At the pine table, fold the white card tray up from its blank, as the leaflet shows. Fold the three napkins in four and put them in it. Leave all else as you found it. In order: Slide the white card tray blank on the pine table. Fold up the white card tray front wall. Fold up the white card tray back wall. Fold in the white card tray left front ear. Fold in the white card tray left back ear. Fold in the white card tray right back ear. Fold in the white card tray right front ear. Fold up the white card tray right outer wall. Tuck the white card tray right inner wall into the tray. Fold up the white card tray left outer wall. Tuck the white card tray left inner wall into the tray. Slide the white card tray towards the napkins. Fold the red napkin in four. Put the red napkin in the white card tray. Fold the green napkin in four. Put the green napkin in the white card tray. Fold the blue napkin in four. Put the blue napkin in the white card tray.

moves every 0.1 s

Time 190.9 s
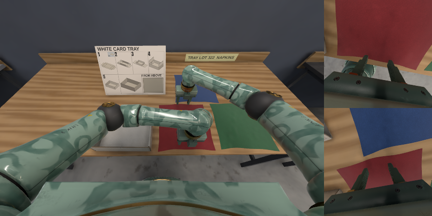C554 R534636357500600499600500500056e582568302 L533634294500600500600500500056e460577298 E500554

R497525501 L504527499
R499518500 L501519500
R500508500 L500510500
hold
R500500499
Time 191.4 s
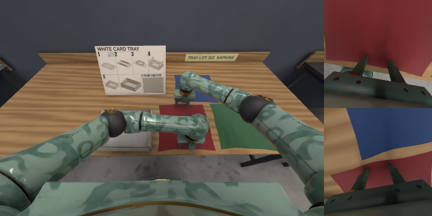C554 R534643357500600500600500500056e578572301 L534642294500600500600500500056e461582294 E500554

L500500500500499500497
L500500500500499500509
L500500499500500500500
hold
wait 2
R499501500 L500501500
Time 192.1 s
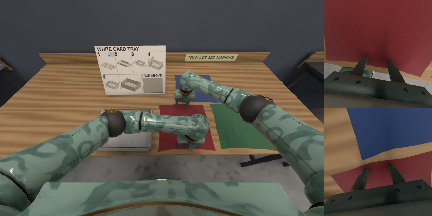C554 R534643357500600500600500500056e579572301 L534642294500600500600500500055e461582294 E500554

R499502500 L500502500
hold
hold
R499501499500500500496 L500501500500500500493
hold
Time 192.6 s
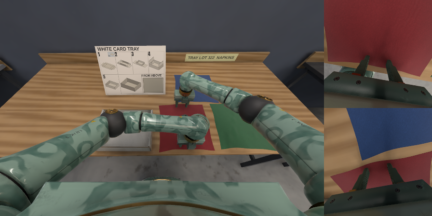C554 R534643357501600500600499500052e578572302 L534642294501600500600499500048e461582294 E500554

R499501500500500501496 L500501500500500501493
hold
R500501499500500501496 L500501500500500500500
hold
hold
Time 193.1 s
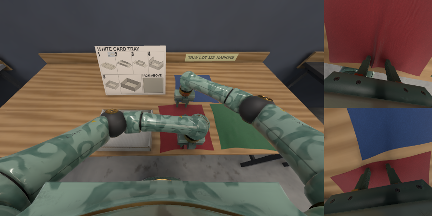C554 R533643357500600501600500500044e578572301 L534642294500600500600500500041e461582294 E500554

R500501499500500500496 L500501500500500500493
hold
R499501500499500500496
hold
R500501499500500500497
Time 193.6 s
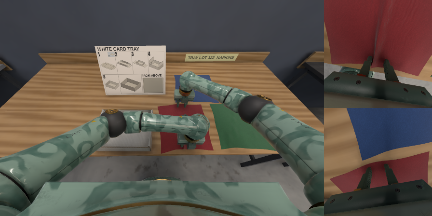C554 R533643357501600500600499500033e578572302 L534642295501600500600499500034e461582294 E500554

R500501499
hold
R500501500500500501496 L500501500500500500493
hold
R500501499500500500497
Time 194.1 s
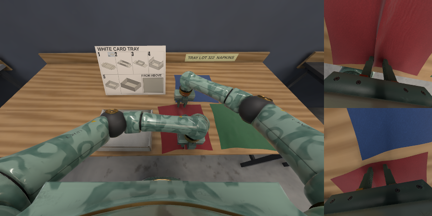C554 R533643357500600500600500500029e578572301 L534642295501600500600499500027e461582294 E500554

hold
hold
R499501500500500500496 L500501500500500501493
hold
R500501499500500501497
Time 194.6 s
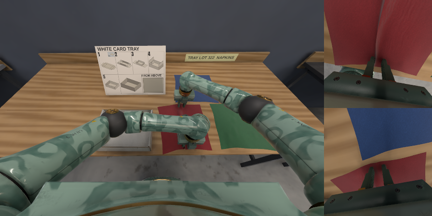C554 R533643357501600501600499500019e578572302 L534642295500600500600500500020e462581294 E500554

hold
hold
R500501500499500500496 L499501500500500500493
hold
R500501500500500500497
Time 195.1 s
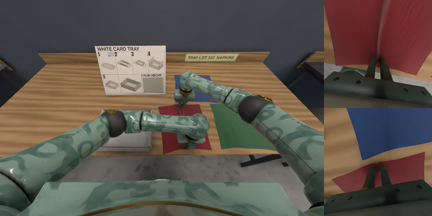C554 R533643357500600500600500500013e578572302 L534642295500600500600500500014e461582294 E500554

hold
hold
R500501499500500500497 L500501499500500500495
R500501499500500500497
R500501500500500500497
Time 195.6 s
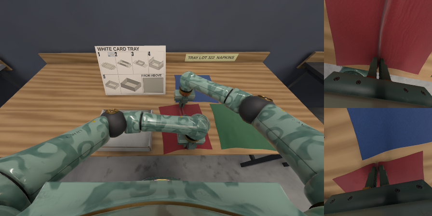C554 R533643357500600500600500500009e578572301 L534642294500600500600500500008e461582294 E500554

hold
hold
R500501500500500500506
hold
hold
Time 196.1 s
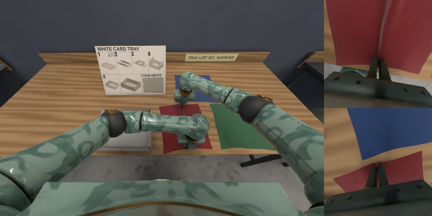C554 R533643357500600500600500500007e578572301 L534642295500600500600500500008e461582294 E500554

R500501499500500500497 L500501500500500500497
hold
L500501499500500500497
R500501500
R500501500500500500497
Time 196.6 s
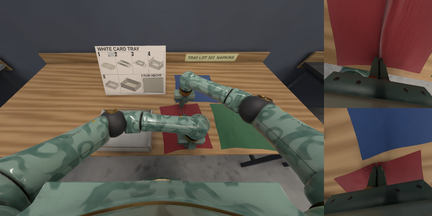C554 R533643357500600500600500500002e578572301 L534642294500600500600500500002e461582294 E500554

L500501500500500500504
hold
R500501500500500500505
hold
hold
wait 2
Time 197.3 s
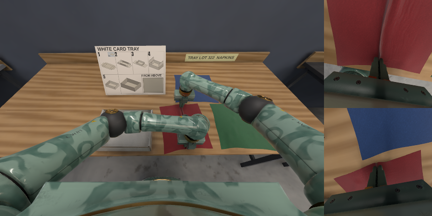C554 R533643357500600500600500500002e578572301 L534642295500600500600500500002e461582294 E500554

R500500500500500504510
R499498500500500507515
R497498500500500506500
R494499500500500503511
R493499500
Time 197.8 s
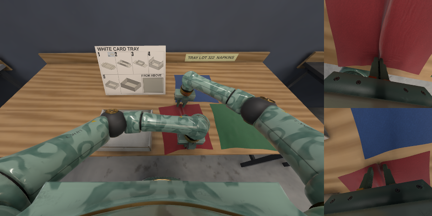C554 R531643357492600500600508500028e580573301 L534642294500600500600500500002e461582294 E500554

R493499500500500499500
R496501499500500494500
R499502499500500489496
R501501500500500492500
R503501500500500497496
